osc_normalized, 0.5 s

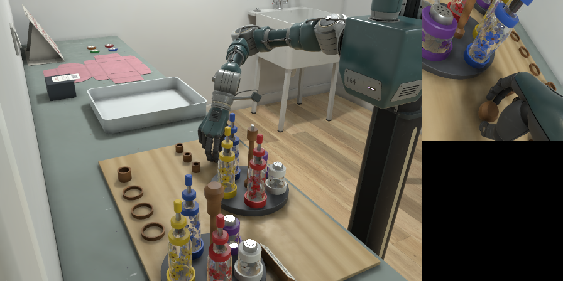R 464 -159 37, -1 0 -100, 77 64 -1, 37, tips 15 21 124, 24 73 125, 7 72 125, -10 40 66, -21 39 59. Base. Camera 930 747 621, -39 -79 -47, -90 44 0

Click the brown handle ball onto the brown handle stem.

[0.002, -0.001, -0.002, 0.000, 0.000, 0.000, 0.65, 0.001, -0.002, 0.001, 0.000, -0.047, 0.001, 0.000, -0.005, 0.002, 0.000, 0.000, 0.000, 0.000, 0.000, 0.000, 0.000, 0.000, 0.000]
